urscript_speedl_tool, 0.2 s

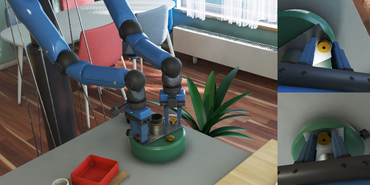R -53 823 1291, 0 100 0, -63 0 77, 37. L 78 822 1389, 0 100 0, 100 0 -8, 37. Base. Camera 912, -3 45 89, 100 7 0

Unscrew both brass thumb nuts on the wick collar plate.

speedl(in_tool([0.000, -0.002, 0.000, 0.00, 0.01, 2.22]), a=5) # right
rq_move(155) # right
speedl(in_tool([0.000, 0.000, 0.000, -0.01, -0.01, 2.17]), a=5) # left
rq_move(155) # left
set_base([0.000, 0.000, 0.00])
